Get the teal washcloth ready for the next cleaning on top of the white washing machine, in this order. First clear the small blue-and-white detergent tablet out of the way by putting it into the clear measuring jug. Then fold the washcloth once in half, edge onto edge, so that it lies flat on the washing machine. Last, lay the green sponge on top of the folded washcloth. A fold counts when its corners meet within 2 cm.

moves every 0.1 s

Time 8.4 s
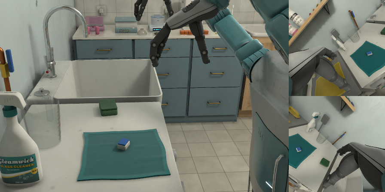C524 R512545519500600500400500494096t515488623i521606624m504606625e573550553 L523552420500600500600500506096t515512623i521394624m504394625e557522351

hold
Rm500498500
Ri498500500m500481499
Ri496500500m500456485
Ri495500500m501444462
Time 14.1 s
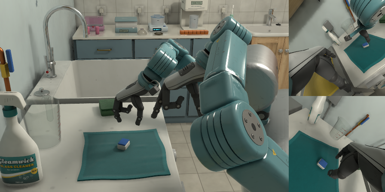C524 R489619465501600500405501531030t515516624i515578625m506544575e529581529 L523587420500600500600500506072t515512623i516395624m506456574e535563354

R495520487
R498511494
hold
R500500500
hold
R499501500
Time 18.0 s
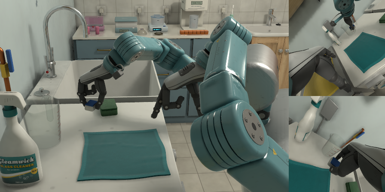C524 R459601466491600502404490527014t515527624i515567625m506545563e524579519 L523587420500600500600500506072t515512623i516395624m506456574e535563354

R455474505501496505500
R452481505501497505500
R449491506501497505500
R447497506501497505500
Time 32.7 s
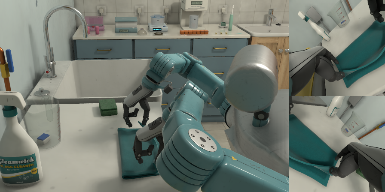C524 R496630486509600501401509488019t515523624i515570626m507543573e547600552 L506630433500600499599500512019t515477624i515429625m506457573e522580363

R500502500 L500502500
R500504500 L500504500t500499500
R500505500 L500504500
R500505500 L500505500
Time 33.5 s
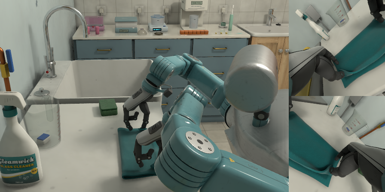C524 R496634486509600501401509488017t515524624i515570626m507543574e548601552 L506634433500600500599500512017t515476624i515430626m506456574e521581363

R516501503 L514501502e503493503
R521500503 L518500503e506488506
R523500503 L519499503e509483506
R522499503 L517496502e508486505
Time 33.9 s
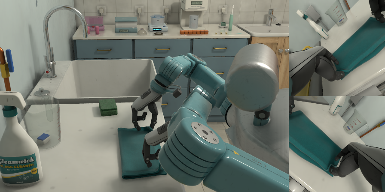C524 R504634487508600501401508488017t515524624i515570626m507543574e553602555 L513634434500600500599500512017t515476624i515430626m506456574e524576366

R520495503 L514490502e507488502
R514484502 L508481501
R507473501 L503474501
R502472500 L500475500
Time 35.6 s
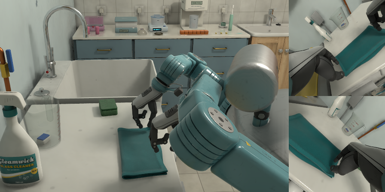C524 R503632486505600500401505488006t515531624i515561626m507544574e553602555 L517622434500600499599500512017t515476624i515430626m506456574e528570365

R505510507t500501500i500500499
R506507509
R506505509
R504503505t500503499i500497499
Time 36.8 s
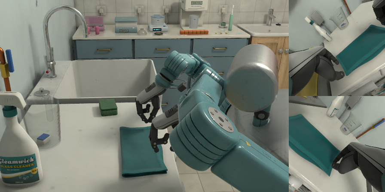C524 R506628490504600501401504488000t516540622i517553623m507544568e556602556 L517622434500600499599500512017t515476624i515430626m506456574e528570365

R499488500
Rm500500502
R500500500
Rm500499501
R500499500m500499501
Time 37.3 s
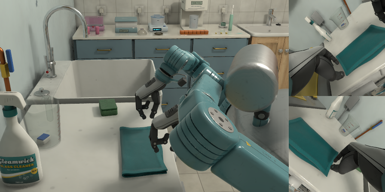C524 R506625490504600501401504488004t515534625i516560626m506544573e555601556 L517622434500600499599500512017t515476624i515430626m506456574e528570365

R500498500
R500497500m500500501
R500497500
R500497500
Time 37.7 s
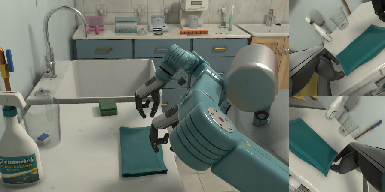C524 R506624490504600501401504488004t516533625i516560626m506544574e555601555 L517622434500600499599500512017t515476624i515430626m506456574e528570365

hold
hold
hold
Le496506502
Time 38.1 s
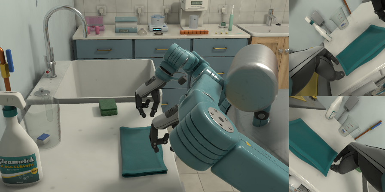C524 R506623490504600501401504488004t516533625i516560626m506544574e555601555 L517622434500600499599500512017t515476624i515430626m506456574e528570365

Le491513502
Le489517504
R496499505t500495500i499505500 L500496498t500506500i500494500e491514500
R488497513t500489500i499511500 L501489495t500512500i500489500e496507498
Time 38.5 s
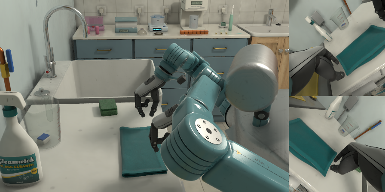C524 R504623491504600501401504488007t515531625i516562626m506544574e555601556 L517620433500600500599500512021t515478624i515427626m506456574e524576366

R479496522t499484500i499515500 L501480490t500516500i500484500
R471495531499499501500t500482500i500518500 L501471485t500515500i500486500
R466495538t500482500i500518500 L501464482e518476480
R464497541t500482500i500518500 L502461481e529465476
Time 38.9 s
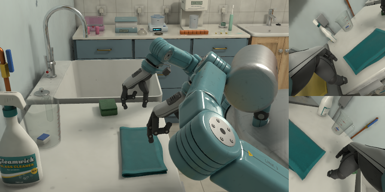C524 R492621505504600500401504487039t515510625i515584626m506544574e558604557 L517607427500600500599500512045t515494624i515412626m506456574e527571360

R463500541500500502500t500486500i500513500 L502462481e530468478
R462502541 L502464483i500499500e521480484
R463504540501499502500 L501471486e512490490
R465506538501499502500 L500479489e508494493
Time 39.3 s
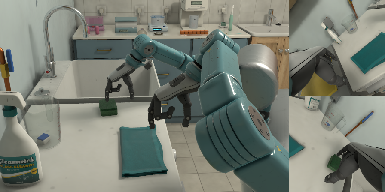C524 R477622523502600500401502486055t515499625i515594626m506544574e558605557 L518594420500600500599500512047t515496624i515411626m506456574e537562352

R470506532 L501487493
R478505524
R486504514500500501500
hold
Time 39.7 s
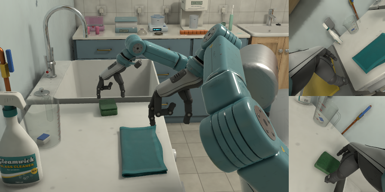C524 R468624532501600499401501486055t515499625i515594626m506544574e554605556 L518591419500600500599500512047t515496624i515411626m506456574e538561351

R499500501
L500500500
hold
R498502499500498501500
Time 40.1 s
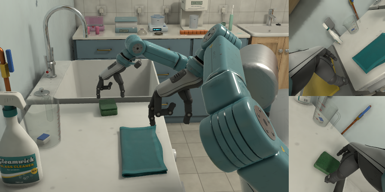C524 R468624532501600500401501486055t515499625i515594626m506544574e554605556 L518591419500600500599500512047t515496624i515411626m506456574e538561351

R495507497500495501500
R494513496500493501500
R494519496501493501500
R496523498501495500500
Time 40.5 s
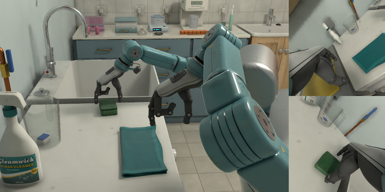C524 R466630531499600501403499477055t515499625i515594626m506544574e554607556 L518591419500600500599500512047t515496624i515411626m506456574e538561351

R498523499
R499517500
R500508500
hold
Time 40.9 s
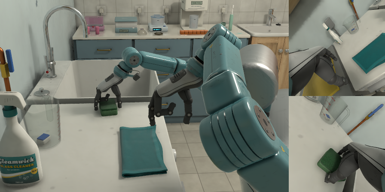C524 R466636530500600501403500476055t515499625i515594626m506544574e555609556 L518591419500600500599500512047t515496624i515411626m506456574e538561351

hold
Rt500504500i500496500
Rt500509500i500490500
Rt500510500i500490500
Rt500509500i500490500
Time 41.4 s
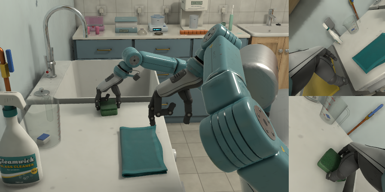C524 R466636530500600501403500476042t515507625i515585626m506544574e555609557 L518591419500600500599500512047t515496624i515411626m506456574e538561351

Rt500509500i500491500
Rt500509500i500496500
Ri500496500
Rt500502499i500496499
Rt500502499
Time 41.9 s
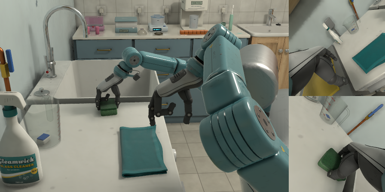C524 R466636530500600501403500476035t515513625i515582626m506544574e555609557 L518591419500600500599500512047t515496624i515411626m506456574e538561351

Rt500503500i500495500
Rt500505500
hold
Rt500505500
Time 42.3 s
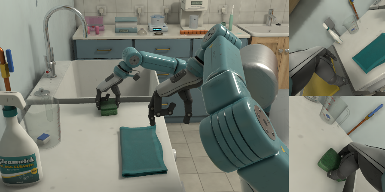C524 R466636530500600501403500476035t515512625i515580626m506544574e555609557 L518591419500600500599500512047t515496624i515411626m506456574e538561351

hold
Rt500503500
Rt501507499i501491499m500500497
Rt501508499
Rt501508499i501491499m500500497
Rt500508499i500492499m500500497
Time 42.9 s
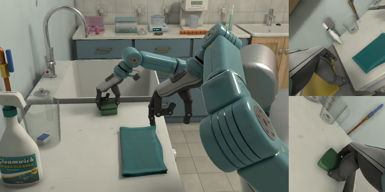C524 R466636530500600501403500476030t515515624i515577625m506544571e555609557 L518591419500600500599500512047t515496624i515411626m506456574e538561351

Rt500508499i500492499m500500497
Rt500508499m500500497
R500494500i501492499m500500497
R500484500t500506500i501494500m500500497
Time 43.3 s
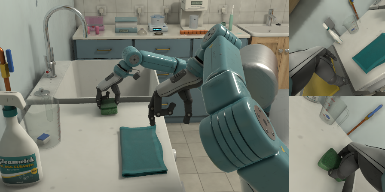C524 R466634531500600501403500476027t515517624i515574625m506544567e555609556 L518591419500600499599500512047t515496624i515411626m506456574e538561351

R503474494t500504500i501495500m500500497
R508467484i500496500m500500499
R515472472500501500500t500504500m500500501e498489498
R520484461500503500500t500504500i500497499m500500503e500491500
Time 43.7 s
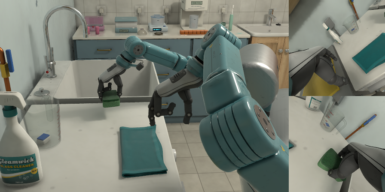C524 R469624524499600501403500476028t515516624i515575626m506544566e553605555 L518591419500600499599500512047t515496624i515411626m506456574e538560351

R524494455499504500500t500503500m500500504e500495500 L500500500
R524499453499504499500e497497498
R524499452500503499500m500500503e493494495
R525498452500503500500t501506500i501494500e490490493
